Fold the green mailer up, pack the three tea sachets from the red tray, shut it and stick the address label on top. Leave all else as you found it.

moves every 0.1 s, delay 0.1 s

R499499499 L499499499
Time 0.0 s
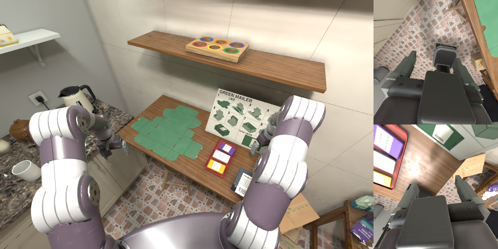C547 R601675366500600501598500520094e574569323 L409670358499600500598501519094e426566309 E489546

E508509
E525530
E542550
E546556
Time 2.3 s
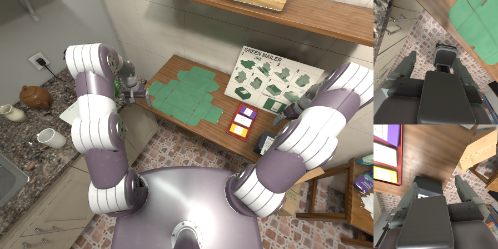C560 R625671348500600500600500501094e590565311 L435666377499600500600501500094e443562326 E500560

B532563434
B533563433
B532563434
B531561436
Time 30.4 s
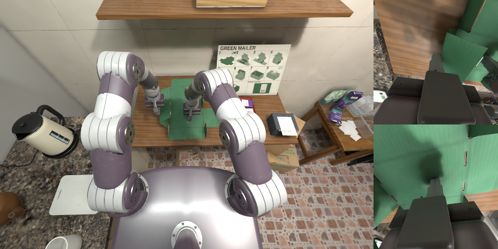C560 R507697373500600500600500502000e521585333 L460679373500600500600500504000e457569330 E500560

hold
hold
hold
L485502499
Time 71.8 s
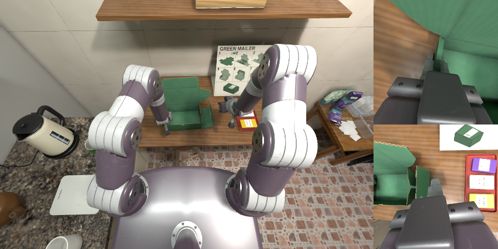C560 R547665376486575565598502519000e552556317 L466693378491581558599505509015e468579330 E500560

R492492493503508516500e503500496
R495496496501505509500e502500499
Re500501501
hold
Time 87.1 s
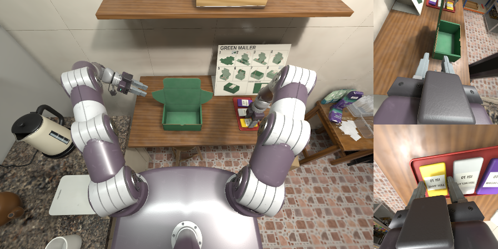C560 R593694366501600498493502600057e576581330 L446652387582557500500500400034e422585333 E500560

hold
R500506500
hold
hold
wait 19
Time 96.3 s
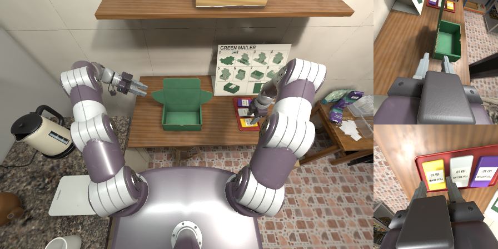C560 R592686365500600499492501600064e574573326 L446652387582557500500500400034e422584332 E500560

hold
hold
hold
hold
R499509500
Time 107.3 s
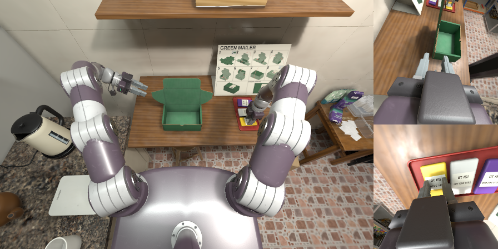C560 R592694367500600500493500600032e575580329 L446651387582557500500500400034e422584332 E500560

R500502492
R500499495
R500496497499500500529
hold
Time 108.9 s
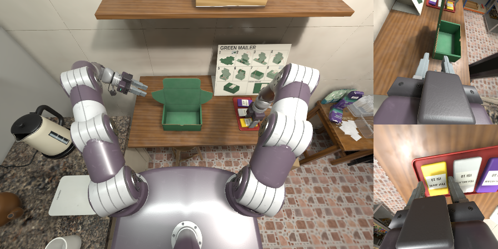C560 R592693364500600500493500600061e575578328 L446651387582557500500500400034e422584332 E500560

R500507499
R500508498
R500507498
R500507498
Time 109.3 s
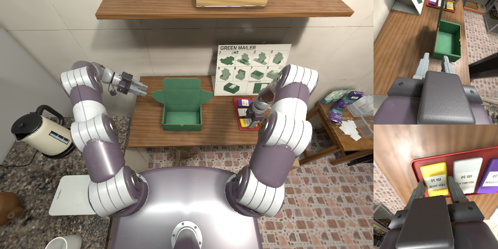C560 R592694365501600501493499600061e576580329 L446652387582557500500500400034e422585332 E500560

hold
hold
hold
hold
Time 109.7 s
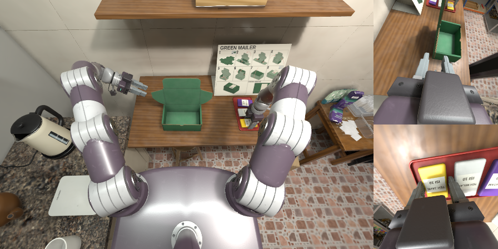C560 R592696364500600499493501600061e575581328 L446652387582557500500500400034e421584331 E500560

R500498499
R500498499
hold
hold
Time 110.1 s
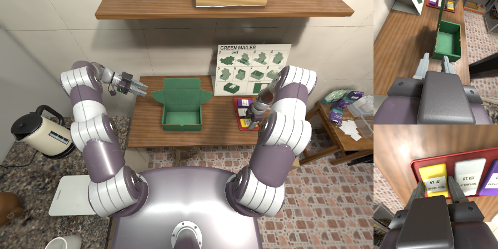C560 R592696364500600500493500600061e575581328 L446652387582557500500500400034e422584332 E500560

hold
R500499499501500500497
hold
R500499499500500500497
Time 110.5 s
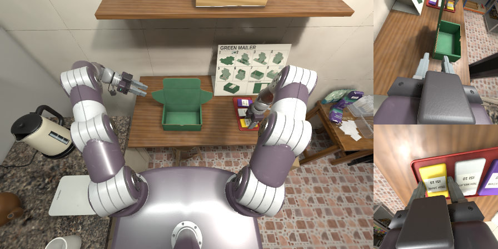C560 R592696364500600500493500600059e575580328 L446651387582557500500500400034e422584332 E500560

hold
hold
R500499499500500500497
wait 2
R500500499500500500497
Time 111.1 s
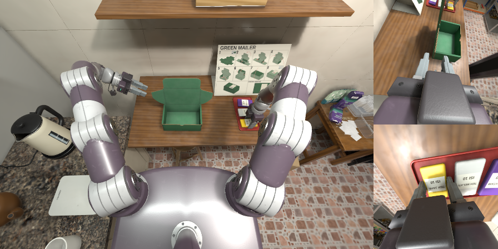C560 R592695364500600500493500600055e575580328 L446652387582557500500500400034e422584332 E500560

hold
hold
hold
R500493499501500500497
R499481499
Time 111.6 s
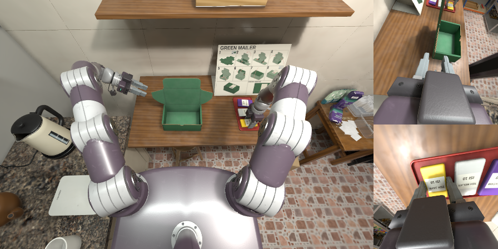C560 R592695364500600500493500600053e575580328 L446652387582557500500500400034e422584332 E500560

R498468499
R495459499
R493453500
R491450500
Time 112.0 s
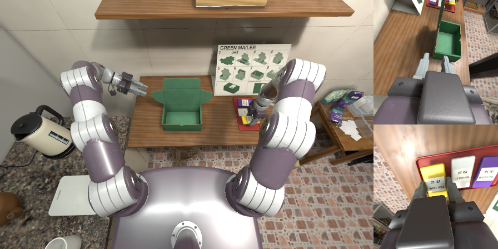C560 R591684364501600501493499600052e573571325 L446651387582557500500500400034e422584332 E500560

R492460500499500501500
R496479499
hold
hold
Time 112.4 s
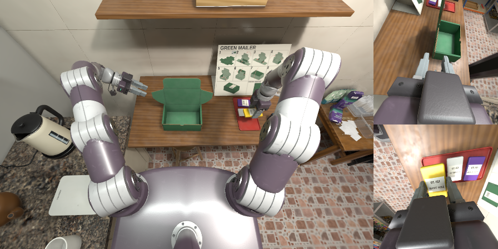C560 R588668365500600500493500600052e570561320 L446651387582557500500500400034e422584332 E500560

hold
hold
hold
R500500500
R500500500
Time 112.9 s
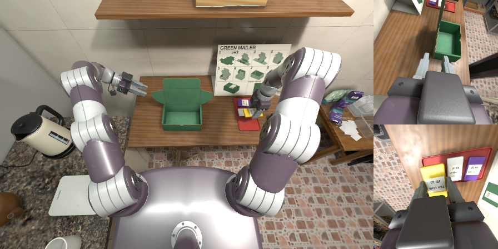C560 R588669365500600500493500600052e570561320 L446652387582557500500500400034e422584332 E500560

hold
hold
hold
R468498501500502500500
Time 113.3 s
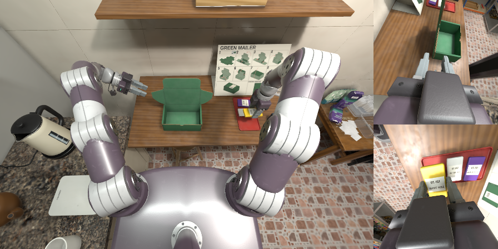C560 R588669365500600500493500600052e570562320 L446652387582557500500500400034e422584332 E500560

R437496503500504500500
R422495503500504499500
R421495502500504500500
R422497502500503500500
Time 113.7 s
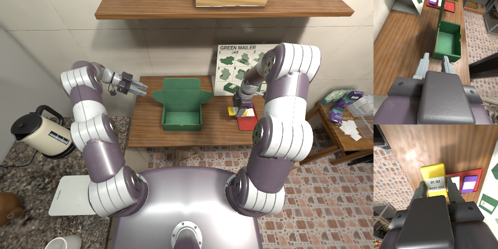C560 R563668367501600500498500600052e558559320 L446652387582557500500500400034e422584332 E500560

R423498502500502501500
R423500502
R423501501500501501500
R423501502
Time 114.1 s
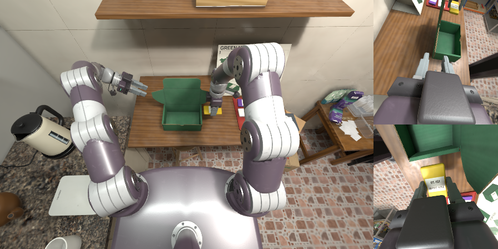C560 R530668368501600500501500600052e539559321 L446652387582557500500500400034e422584332 E500560

R426504502
R440519501
R459537501
R479550502
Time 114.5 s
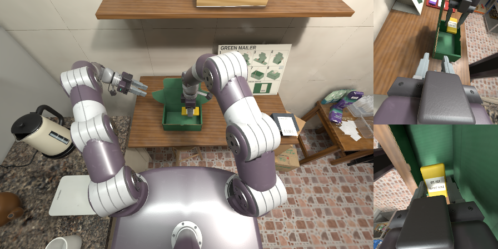C560 R503673369501600499502501600052e523566322 L446652387582557500500500400034e423584332 E500560

R494552501
R501539500 L502499499
R501523499
R501513499
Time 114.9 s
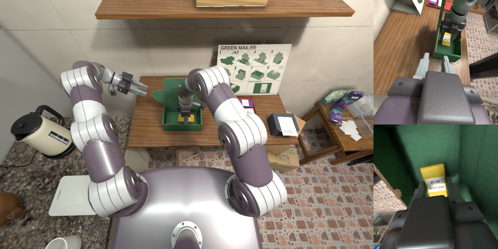C560 R499692370500600499502501600052e517581328 L446652387582557500500500400034e422584331 E500560

R501511499501500500514
R501507499
hold
hold
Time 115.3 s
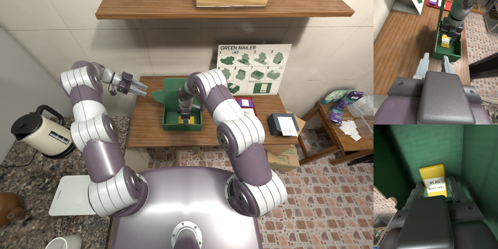C560 R499696370500600500502500600066e517584329 L446652387582557500500500400034e422584332 E500560

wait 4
R502499500
hold
R502499499
hold
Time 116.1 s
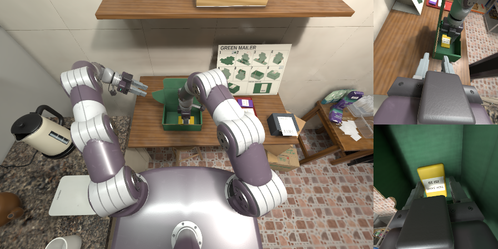C560 R499696370500600500502500600066e517584329 L446652387582557500500500400034e422584332 E500560

hold
R501473498
R502447498
R508436497
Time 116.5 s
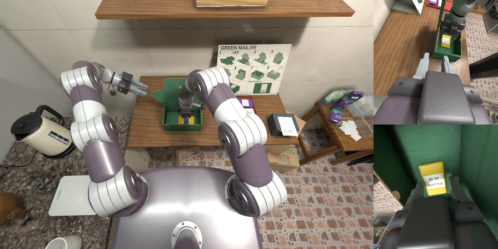C560 R499689370500600500502500600066e517581328 L446652387582557500500500400034e422584331 E500560

R518443496
R541463497
R563484497
R575495497499500500500
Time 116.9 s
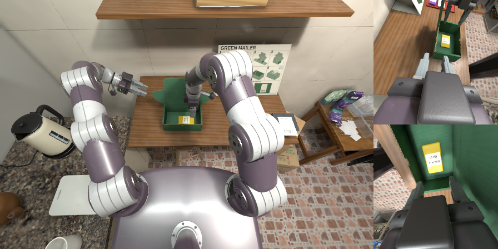C560 R512670369500600501502499600066e525564322 L446652387582557500500500400034e423584332 E500560

R577497497
R576498499
R576499502
R574499511500499500500
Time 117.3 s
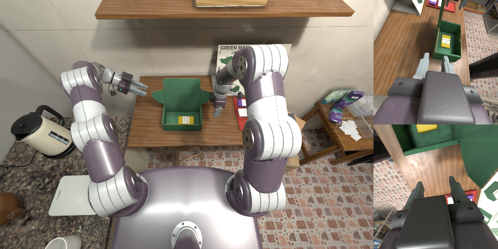C560 R543669369499600500502500600066e542560322 L446652387582557500500500400034e422585332 E500560

R572500521500498500500
R572502527500498499500
R569505527500498499500
R556520520
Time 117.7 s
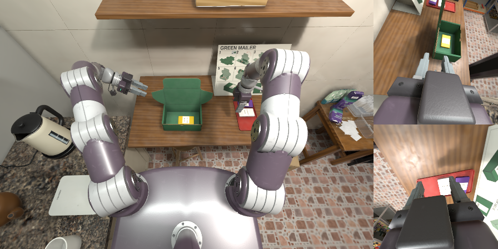C560 R573670378499600499499501600066e559566326 L446652387582557500500500400034e422584332 E500560

R539537511501499499500
R524549504
R514549501
R506532499
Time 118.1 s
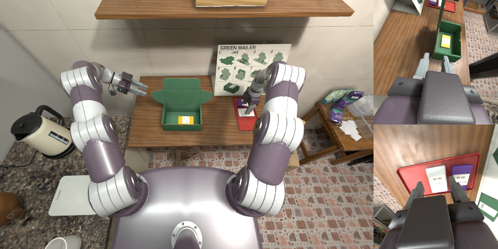C560 R587686382499600499498501600066e570581332 L446652387582557500500500400034e422584332 E500560

R502512499
hold
hold
hold
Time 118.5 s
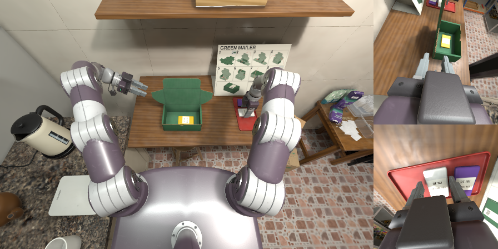C560 R588692382500600500498500600066e571588333 L446652387582557500500500400034e422584332 E500560

hold
hold
R499499500
hold
hold
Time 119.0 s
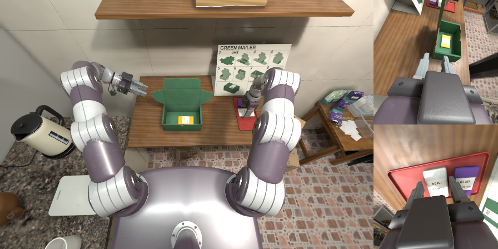C560 R588692382500600500498500600066e571588333 L446652387582557500500500400034e422584332 E500560

hold
R500503499
R500507498
R500509498
R500509498
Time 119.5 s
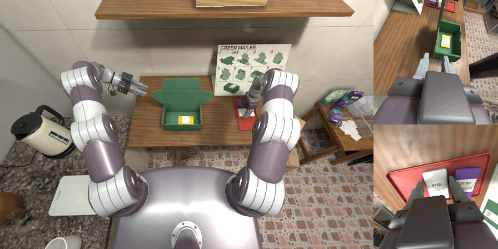C560 R588694382500600500498500600066e571589334 L446652387582557500500500400034e422584332 E500560

hold
R500501499
hold
R500499499500500500497
hold
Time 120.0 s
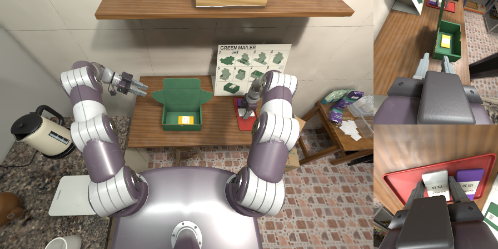C560 R588696382500600500498500600066e571591334 L446652387582557500500500400034e422584332 E500560

hold
R500499499500500500497
hold
R500499498500500500497
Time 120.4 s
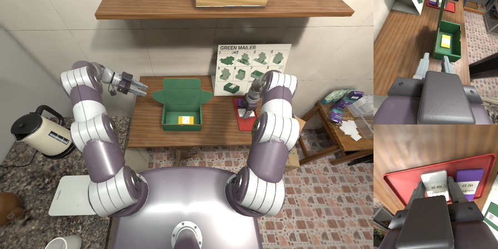C560 R588696382500600500498500600060e571591334 L446652387582557500500500400034e422584332 E500560

hold
R500499499500500500497
hold
hold
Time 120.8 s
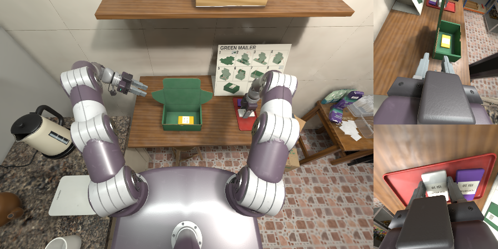C560 R588696382500600500498500600056e571591334 L446652387582557500500500400034e422584332 E500560

R500499499500500500497
hold
hold
R500499499501500500497
R500492498
